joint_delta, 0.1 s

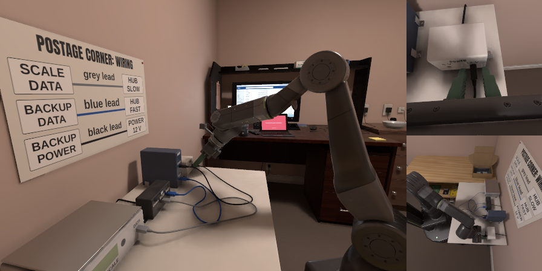R joints 47 29 77 28 40 -43, 489 -444 36, 62 -22 -76, -34 -94 0, 26. Torso joints 180. Camera 551 382 334, -11 -97 -21, -99 12 -2

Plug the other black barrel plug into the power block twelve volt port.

R506472516498514501500
